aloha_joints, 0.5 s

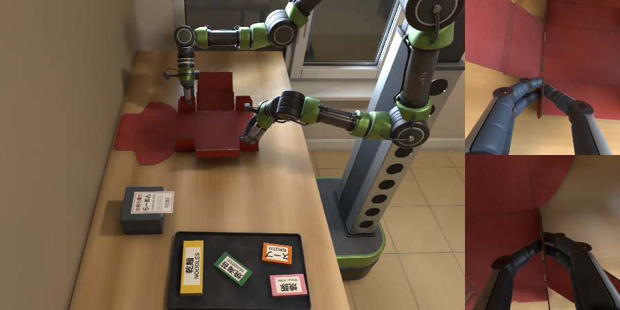R joints -3 32 59 40 -91 94, 651 -124 51, -3 -1 -100, 1 -100 1, 0, tips 0 -6 144, 12 7 146, -12 7 146. L joints -12 -19 119 36 -66 86, 451 98 63, 51 1 -86, 0 -100 0, 0, tips 0 6 144, 12 -7 146, -12 -8 146. Torso joints 659. Base. Camera 575 1018 928, -6 -69 -72, -100 5 3
[-0.207, -0.327, 2.072, 0.634, -1.160, 1.498, 0.00, 0.000, 0.006, 0.144, 0.012, -0.007, 0.146, -0.012, -0.008, 0.146, -0.048, 0.566, 1.031, 0.692, -1.585, 1.636, 0.00, 0.000, -0.006, 0.144, 0.012, 0.007, 0.146, -0.012, 0.007, 0.146, 0.659, 0.000, 0.000, 0.000]

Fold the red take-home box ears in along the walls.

[-0.157, -0.105, 1.945, 0.647, -1.481, 1.699, 0.00, 0.000, -0.019, 0.128, 0.012, 0.014, 0.134, -0.012, 0.014, 0.135, -0.055, 0.299, 1.419, 0.687, -1.434, 1.519, 0.00, 0.000, 0.019, 0.129, 0.012, -0.014, 0.135, -0.012, -0.014, 0.134, 0.658, 0.000, 0.000, 0.000]
